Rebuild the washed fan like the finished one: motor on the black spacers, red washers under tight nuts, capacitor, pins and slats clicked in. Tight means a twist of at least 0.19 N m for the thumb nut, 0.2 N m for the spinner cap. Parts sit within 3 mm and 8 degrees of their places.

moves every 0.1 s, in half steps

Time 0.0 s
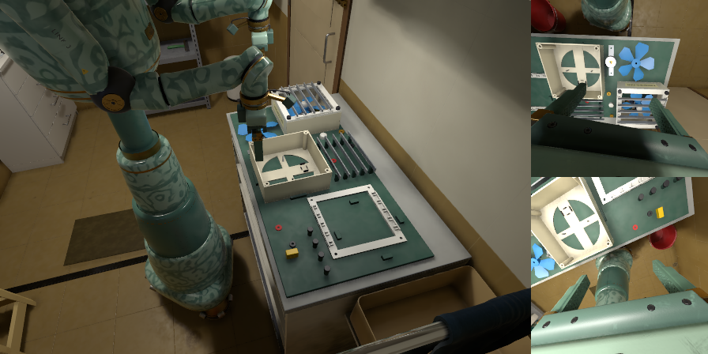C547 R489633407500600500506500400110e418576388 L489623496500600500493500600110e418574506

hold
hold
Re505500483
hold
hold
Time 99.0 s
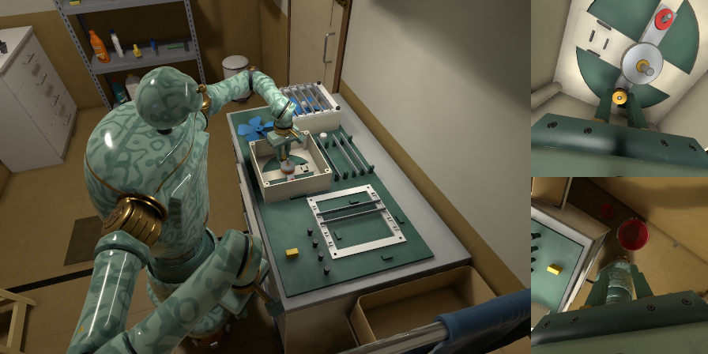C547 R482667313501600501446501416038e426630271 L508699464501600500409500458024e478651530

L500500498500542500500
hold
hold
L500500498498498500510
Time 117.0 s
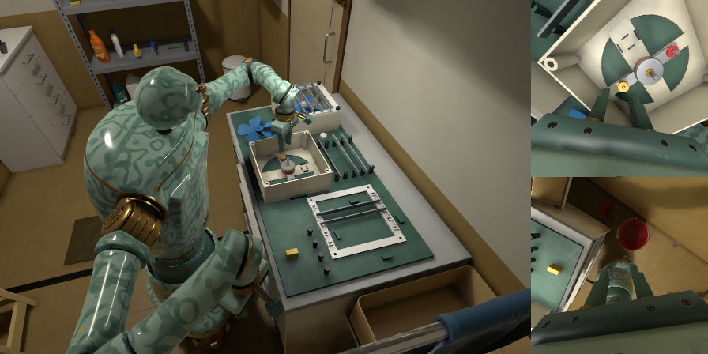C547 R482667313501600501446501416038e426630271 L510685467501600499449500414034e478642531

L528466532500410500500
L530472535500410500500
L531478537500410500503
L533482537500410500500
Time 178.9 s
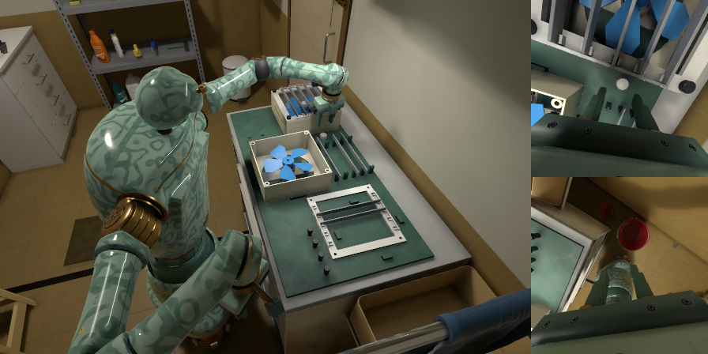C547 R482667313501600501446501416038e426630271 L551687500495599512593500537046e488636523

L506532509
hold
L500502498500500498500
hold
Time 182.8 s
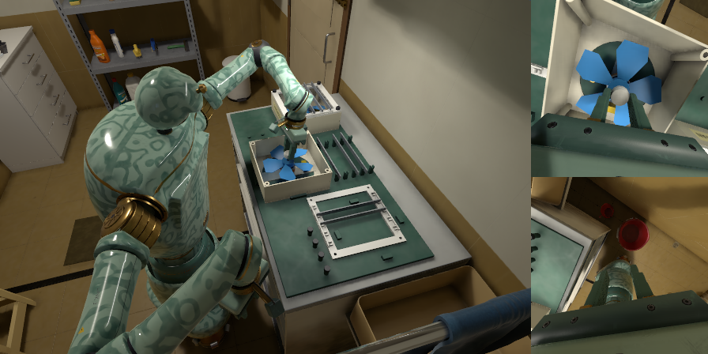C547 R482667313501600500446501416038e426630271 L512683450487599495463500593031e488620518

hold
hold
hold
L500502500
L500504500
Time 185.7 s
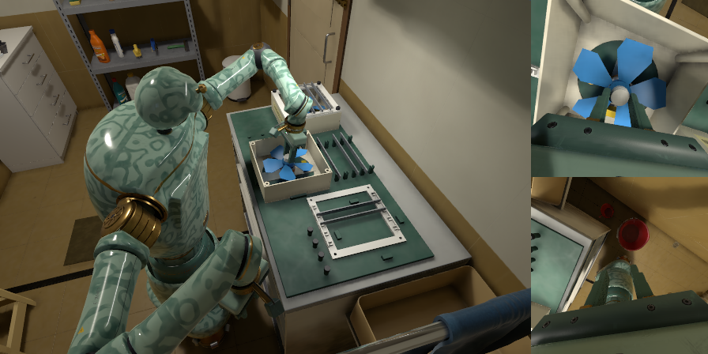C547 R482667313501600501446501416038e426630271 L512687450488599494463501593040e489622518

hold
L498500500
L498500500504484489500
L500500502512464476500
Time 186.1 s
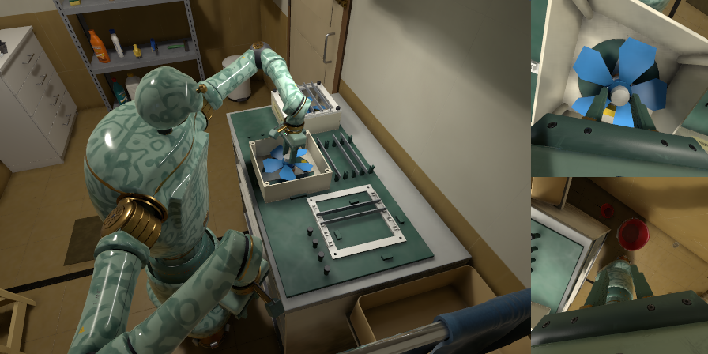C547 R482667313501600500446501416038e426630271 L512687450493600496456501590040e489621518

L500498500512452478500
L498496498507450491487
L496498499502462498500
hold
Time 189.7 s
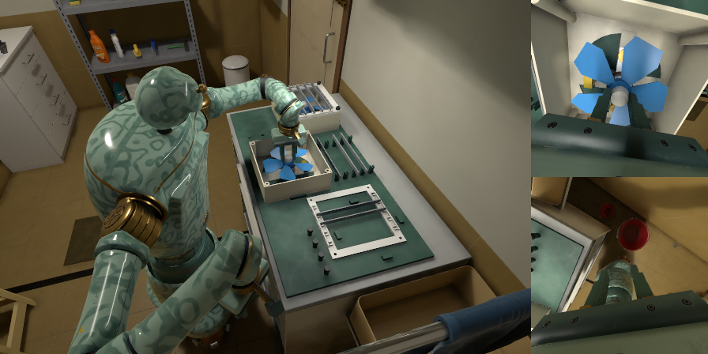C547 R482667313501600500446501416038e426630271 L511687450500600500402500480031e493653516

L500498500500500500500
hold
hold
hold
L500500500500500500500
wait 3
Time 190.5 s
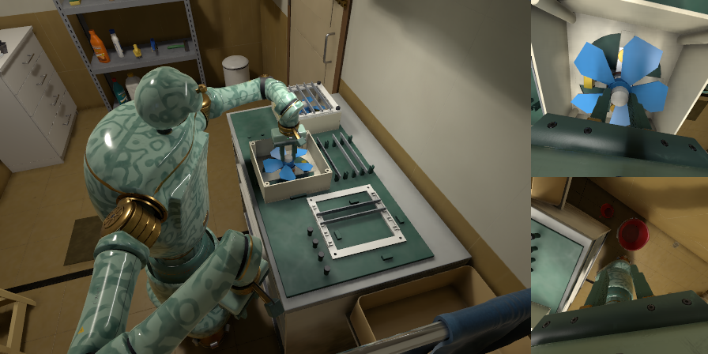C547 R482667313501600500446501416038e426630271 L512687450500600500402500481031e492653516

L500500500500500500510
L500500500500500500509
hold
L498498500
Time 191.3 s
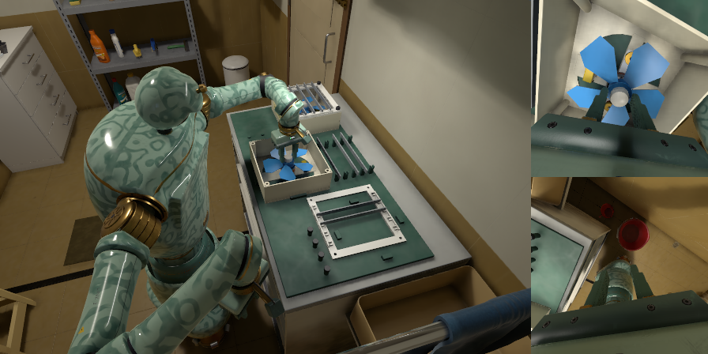C547 R482667313501600500446501416038e426630271 L512687450500600499413500451040e492651517

L500498498500390500500
L498498500500382500500
L498500502500380500500
L498498502500380500500
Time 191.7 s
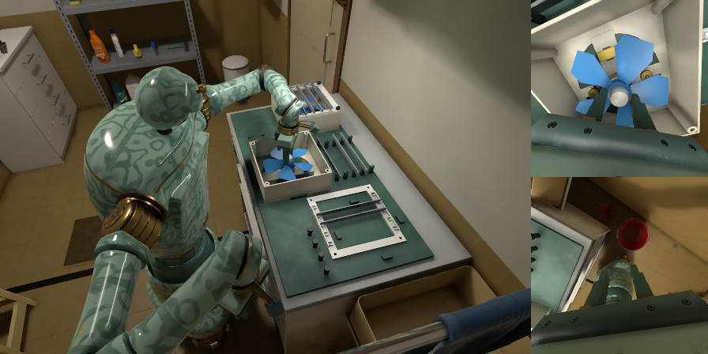C547 R482667313501600500446501416038e426630271 L512687450500600499480499402040e492644518

L498498500500380500500
L498498500500380500500
L500500500500380500500
L500500500500380500500
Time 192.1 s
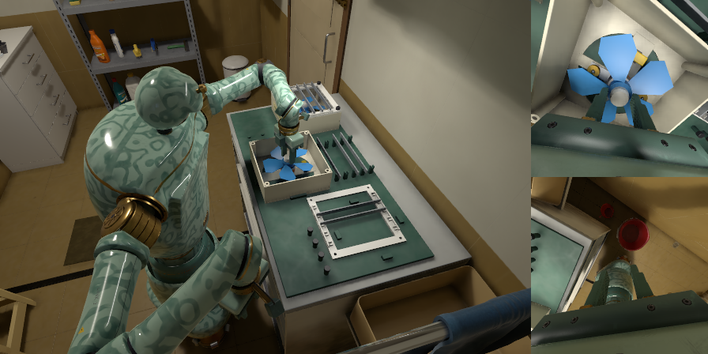C547 R482667313501600500446501416038e426630271 L512687450500600499562499422040e491638519

L498498500500380500500
L498498500500380500500
L498498502500380500500
L500498502500380500500
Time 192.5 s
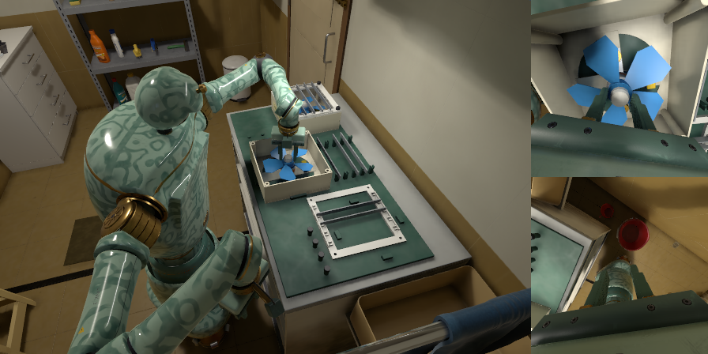C547 R482667313501600500446501416038e426630271 L512687450501600499600499497040e490632519

L500498500500382500500
L498500500500382500500
L498500500500380500500
L498498500500380500500
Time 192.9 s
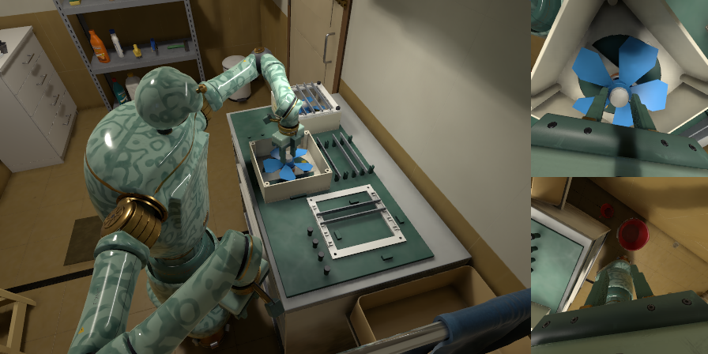C547 R482667313501600500446501416038e426630271 L511687450501600499567500575040e490627519

L500498500500380500500
L500498500500380500500
L500498500500380500500
L498498502500390500500
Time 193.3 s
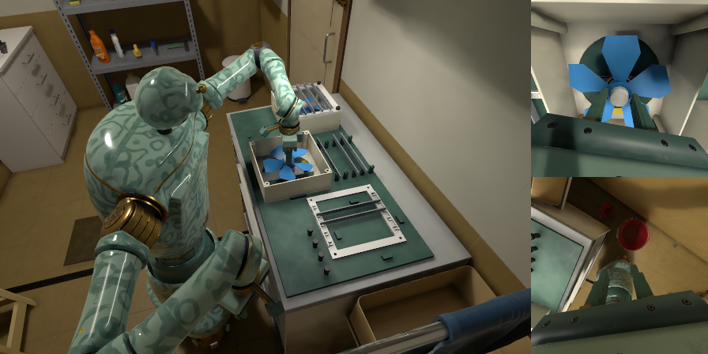C547 R482667313501600500446501416038e426630271 L512687450500600500486500599040e489621518

L498500502500404500487
L498500500500438500500
L500498500500474500500
hold
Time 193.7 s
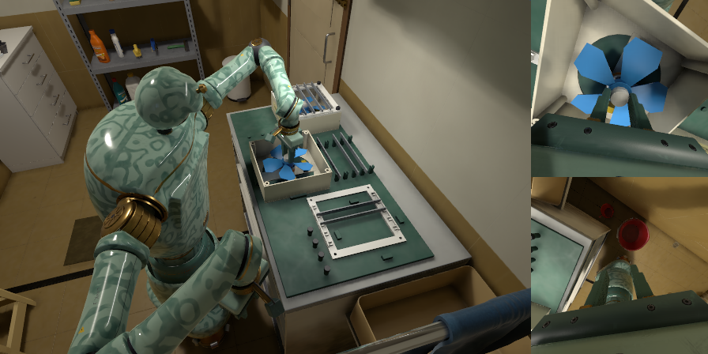C547 R482667313501600500446501416038e426630271 L511687450500600499451500587031e488618517

L500498500500502500500
L500498500500528500500
L500498500500564500500
L500498500500592500500
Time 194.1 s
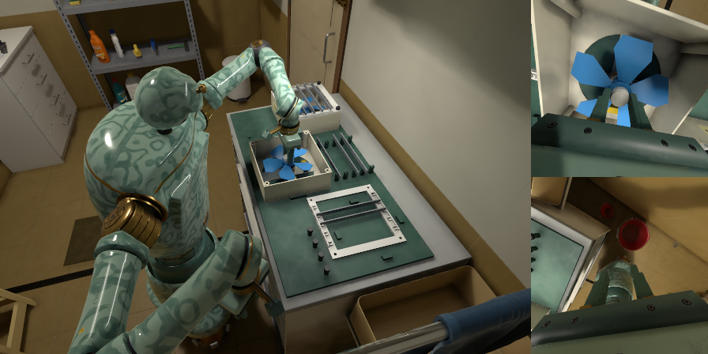C547 R482667313501600501446501416038e426630271 L511687450500600499479501598031e488619517

L500498500500608500500
L500498498500614500500
L500498498500616500500
L500498498500616500500
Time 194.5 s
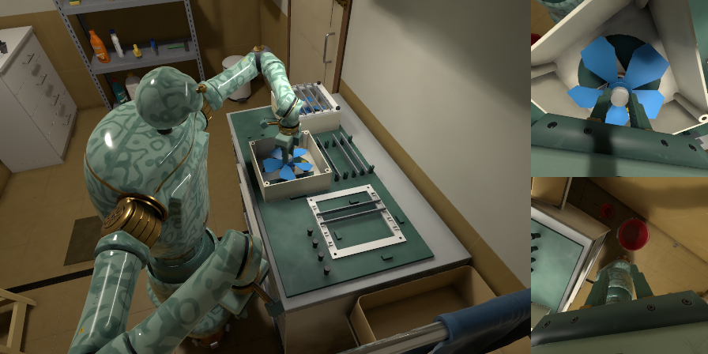C547 R482667313501600500446501416038e426630271 L512687450500600500558500582031e490625518

L500498500500616500500
L500498500500616500500
L500498500500618500500
L500498498500618500500
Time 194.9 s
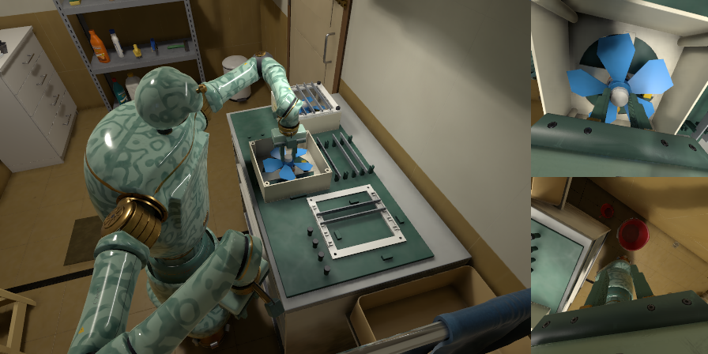C547 R482667313501600501446501416038e426630271 L512687450500600500599500511031e490631519

L500498498500616500500
L500498498498616500500
L498498500498616502500
L498498500500616500500
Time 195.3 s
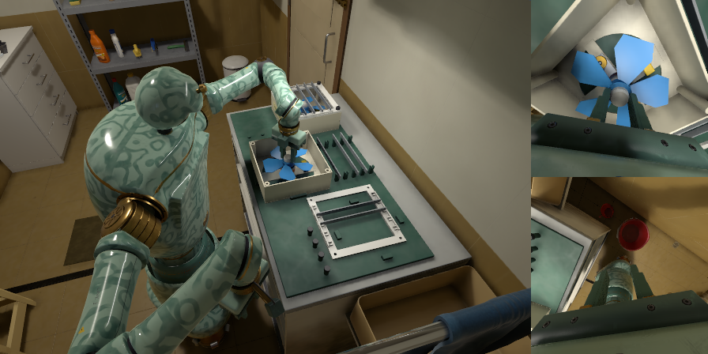C547 R482667313501600501446501416038e426630271 L512687450500600499581499441031e491636519

L498498498500616500500
L498498498500616500500
L500498498500616500500
L500498500500616500500
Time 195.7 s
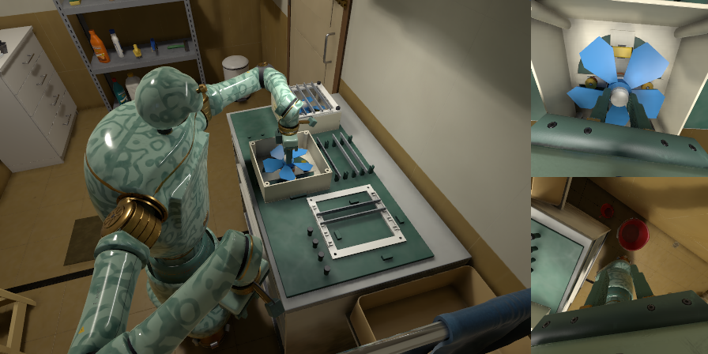C547 R482667313501600501446501416038e426630271 L512687450500600500499500400031e492642519

L498498500500616500500
L498498500500616500500
L498498498500616500500
L500498498500616500500
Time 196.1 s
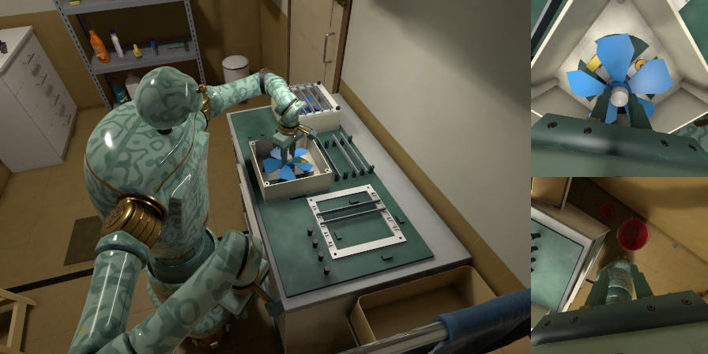C547 R482667313501600500446501416038e426630271 L511687450500600500425500434031e492647518

L500498498500616500500
L500498500500606500500
L500498500498592500500
L500498498498560500500
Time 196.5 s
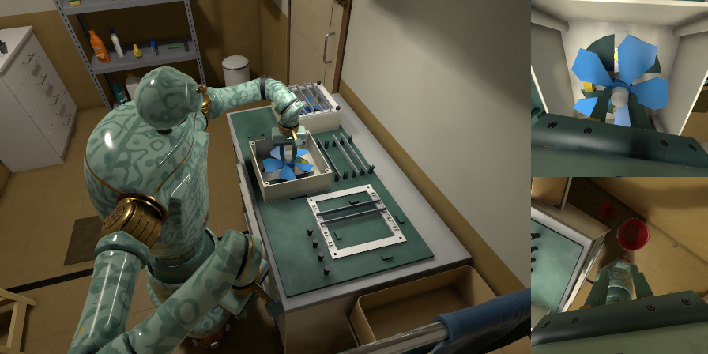C547 R482667313501600501446501416038e426630271 L512687450500600499400500500031e492653516

L500498498500526500500
hold
hold
L498498500500498500510
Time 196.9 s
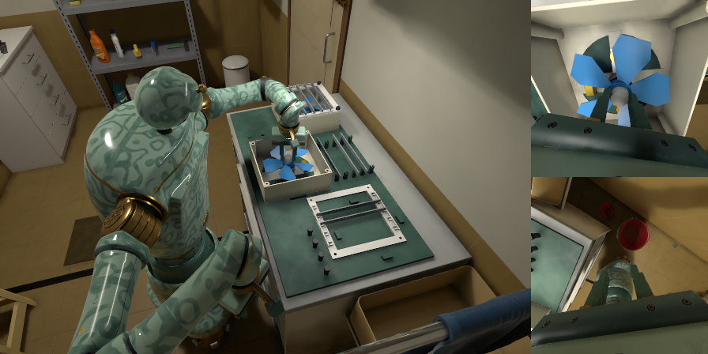C547 R482667313501600500446501416038e426630271 L512687450500600500400500506032e493654516

L498498500500498500508
hold
L500500500
L500500500500486500500
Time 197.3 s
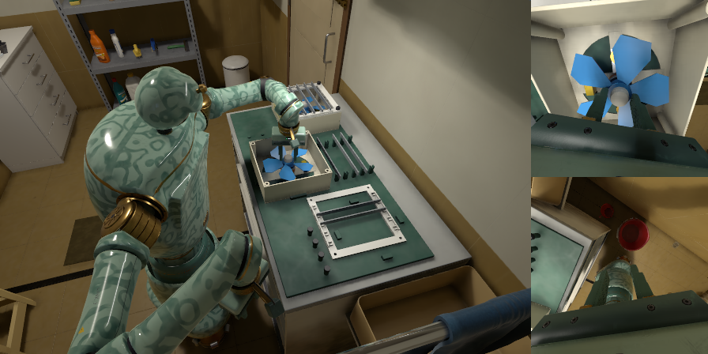C547 R482667313501600500446501416038e426630271 L512687450500600500400500504039e493654516

L498500500500454500500
L498498500500422500500e499484506
L498498500500400500500
L500500500500390500500
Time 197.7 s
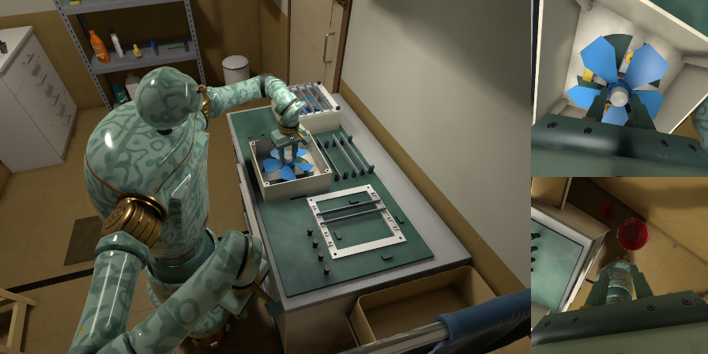C547 R482667313501600501446501416038e426631271 L511687450500600500415500448039e492651517

L500498500500386500500
L498498502500384500500
L498498502500384500500
L498500500500384500500
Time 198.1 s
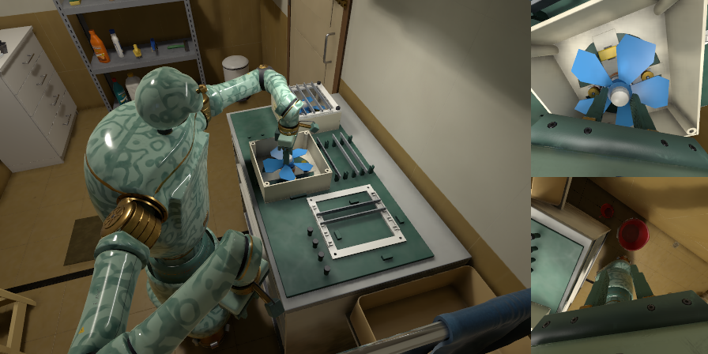C547 R482667313501600500446501416038e426630271 L511687450500600499482499402039e492644519

L500498500500384498500
L500498500500384500500
L498498500500384500500
L498500500500384500500
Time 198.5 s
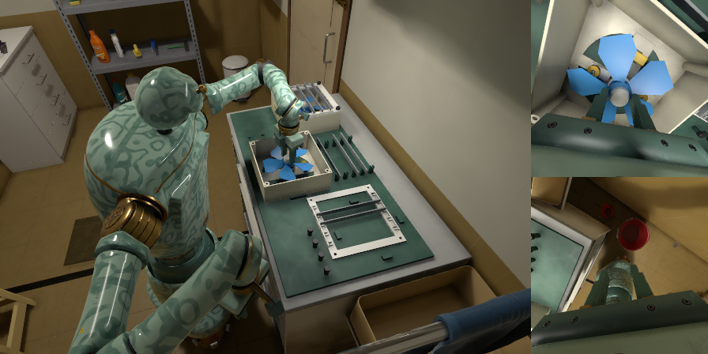C547 R482667313501600500446501416038e426630271 L512687450500600499562499421039e491638519

L498500500500384500500
L498498500500384500500
L500498502500384500500
L500498500500386500500
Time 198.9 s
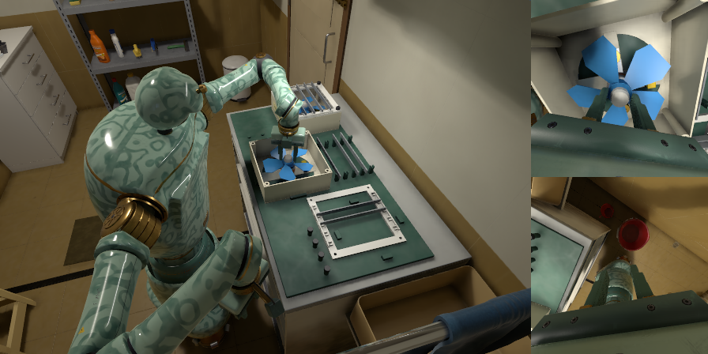C547 R482667313501600501446501416038e426630271 L512687450500600499600499494039e490632519

L500498500500384500500
L498498500500384500500
L498498500500384500500
L498498500500384500500
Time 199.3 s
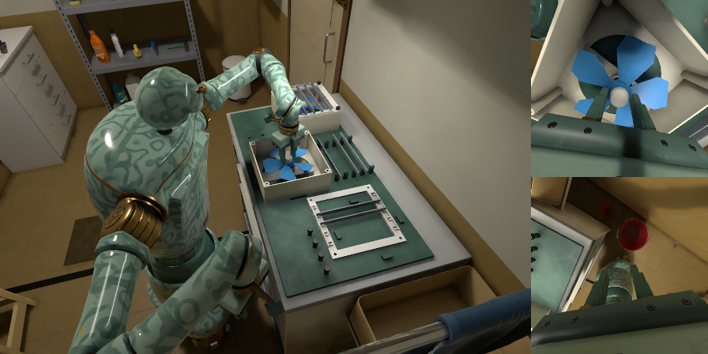C547 R482667313501600500446501416038e426630271 L511687450500600499571500570039e490627519

L500500500500384500500
L500500500500386500500
L500498502500384500500
L498498502500388500500
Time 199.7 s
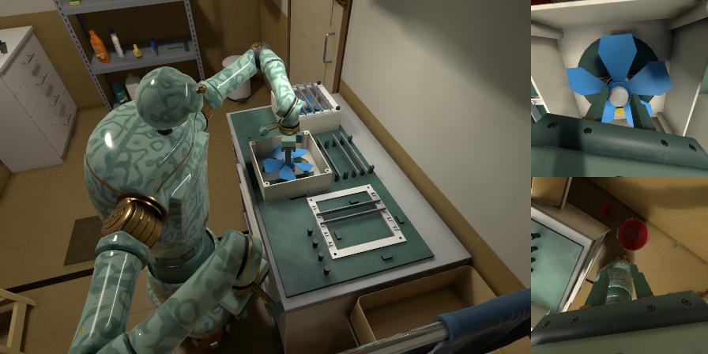C547 R482667313501600501446501416038e426630271 L512687450500600499495501600039e489622518

L498498500500400500500
L498498500500422500487
L500498500500458500500
hold
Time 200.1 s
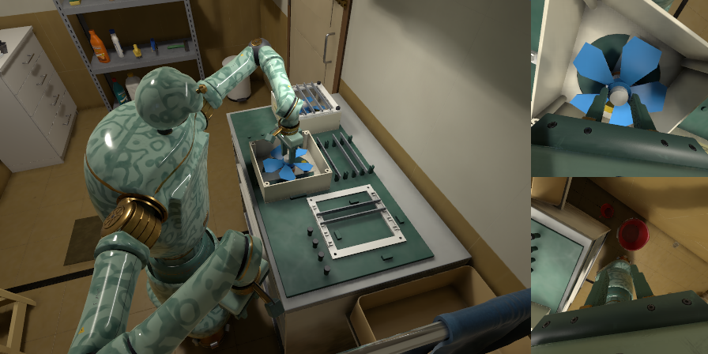C547 R482667313501600501446501416038e426630271 L512687450500600499451501587039e488618517

hold
hold
L498500500
L498500500500512500500
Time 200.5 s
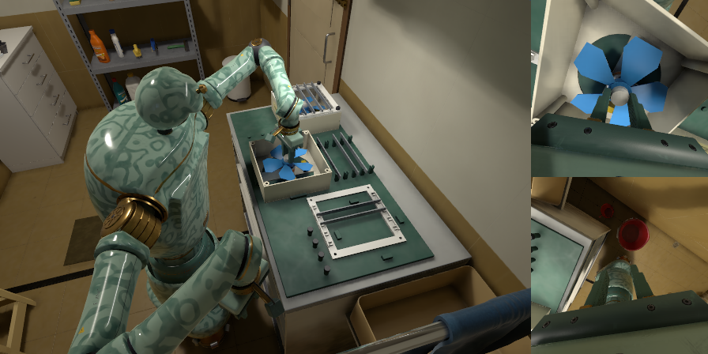C547 R482667313501600501446501416038e426630271 L512687450500600499452501588031e488618517

L498500500500546500500
L498500500500578500500
L498500500500600500500
L498500500500612500500
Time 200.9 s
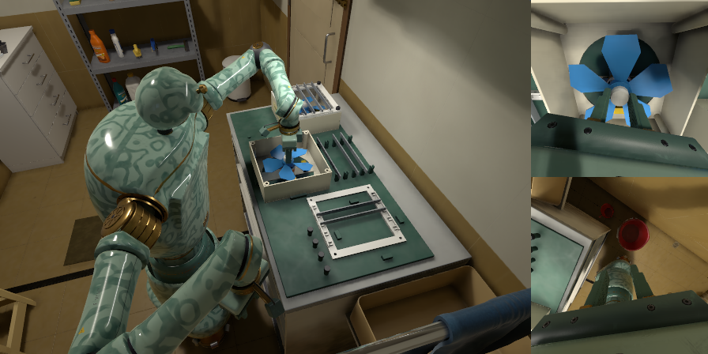C547 R482667313501600501446501416038e426631271 L512687450500600499509501600031e489621518

L498500500500616500500
L498500500500616500500
L498500500500616500500
L498500500500616500500
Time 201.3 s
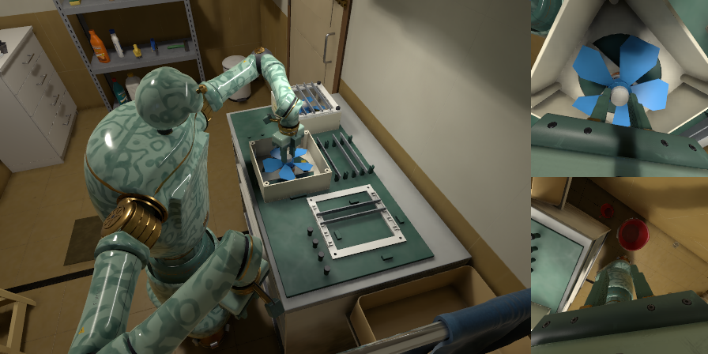C547 R482667313501600501446501416038e426631271 L511687450500600499581500559031e490627519

L500500500500616500500
L500500500500616500500
L500500500500616500500
L500500500500616500500
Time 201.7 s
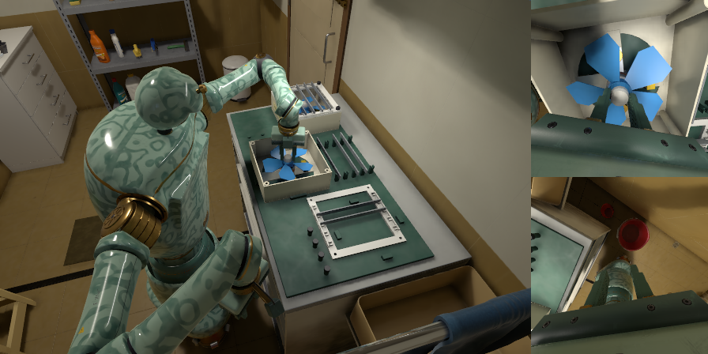C547 R482667313501600501446501416038e426631271 L511687450500600499598500479031e490633519

L500500500500616500500
L500500500500616500500
L500500500500616500500
L500500500500616500500
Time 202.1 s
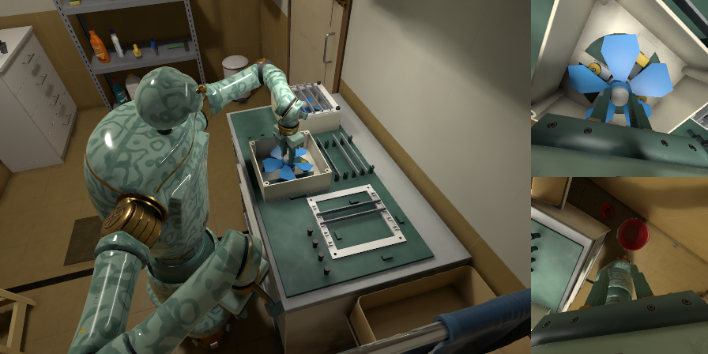C547 R482667313501600501446501416038e426631271 L511687450500600500550499413031e491638519

L500500500500616500500
L500500498500616500500
L502500498500616500500
L502500498500616500500
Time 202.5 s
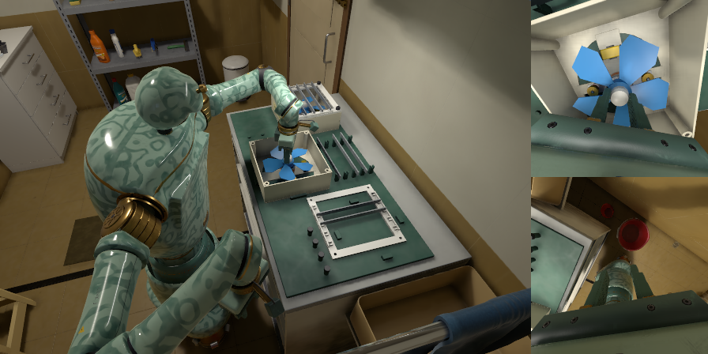C547 R482667313501600500446501416038e426630271 L511687450500600500468500405031e492644519

L502500498500616500500
L500500498500616500500
L500500498498616500500
L500500498498612500500
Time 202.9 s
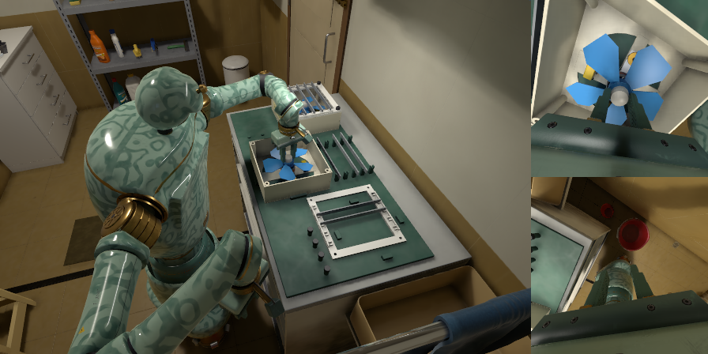C547 R482667313501600501446501416038e426631271 L511687450500600500408500460031e492649517

L500500498498600500500
L499500496498578500500
L499500496498542500500
L500500498500514500500
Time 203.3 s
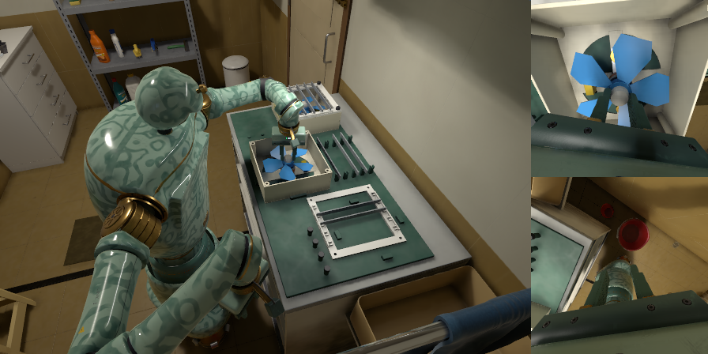C547 R482667313501600500446501416038e426630271 L512687450500600499400500505031e492654516

hold
hold
L500500498500500500510
L500500498500500500509
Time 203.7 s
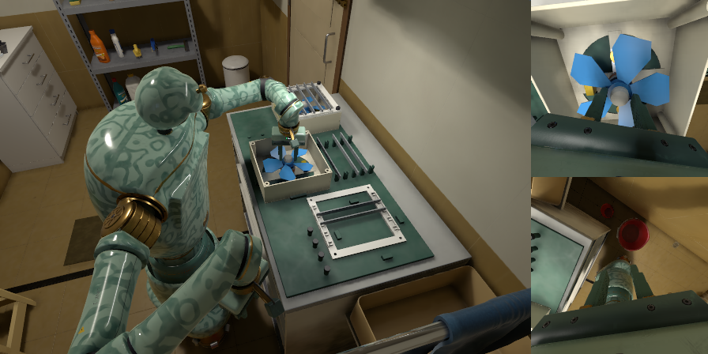C547 R482667313501600500446501416038e426631271 L512687450500600500400500506041e492654516

hold
hold
L498498500500486500500
L498498500500454500500
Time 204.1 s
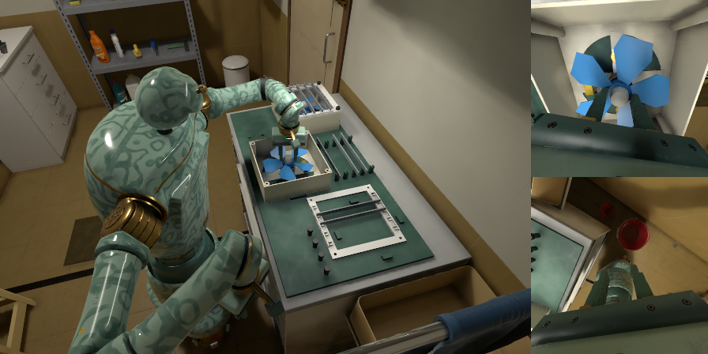C547 R482667313501600501446501416038e426631271 L512687450500600500400500502040e493654516

L498498500500422500500e497484507
L498500500500398500500
L500500500500388500500
L500500500500384500500
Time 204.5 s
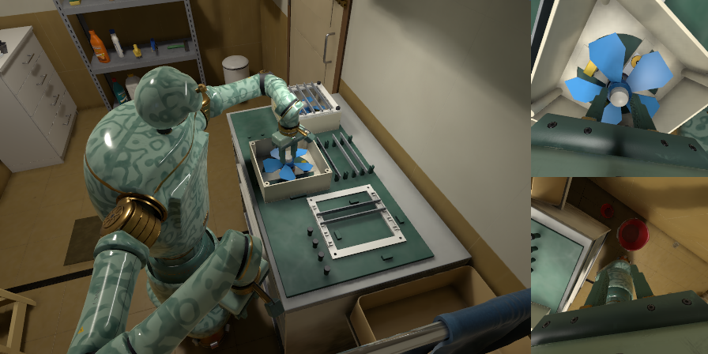C547 R482667313501600500446501416038e426630271 L512687450500600500427500431040e492649517

L500498500500384498500
L498498502500384498500
L498498500500384500500
L498498500500384500500
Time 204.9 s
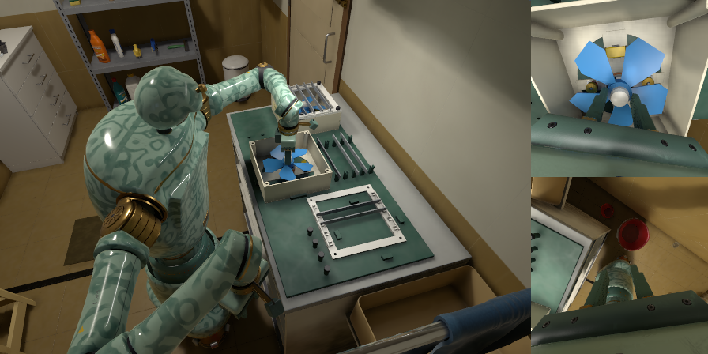C547 R482667313501600500446501416038e426630271 L511687450500600500504500400040e492642519

L500498500500384500500
L498498500500384500500
L498500500500384500500
L498500500500384500500
